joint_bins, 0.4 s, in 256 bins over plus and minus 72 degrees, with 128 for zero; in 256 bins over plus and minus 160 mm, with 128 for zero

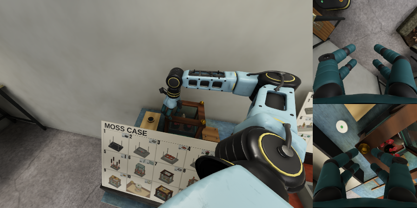R joints 104 86 -111 119 87 -83 121, 389 -368 226, 0 0 -100, 3 -100 0, 24, tips 19 -20 131, 19 20 131, -19 20 131, -19 -20 131. L joints 125 76 -124 103 -82 88 109, 444 393 297, 0 0 -100, 10 100 0, 36, tips 19 26 131, 19 -26 131, -19 -26 131, -19 26 131. Torso joints 795. Base. Head -39 44. Camera 118 -51 699, 56 -45 -70, -62 -78 0

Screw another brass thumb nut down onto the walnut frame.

133 130 136 125 134 114 94 78 128 124 128 128 132 128 128 132 128 128 124 128 128 128 128 128 128 128 128 81 128 128 128 128 128 128 128 128 128 128 128 128 128 128 128 128 128 128
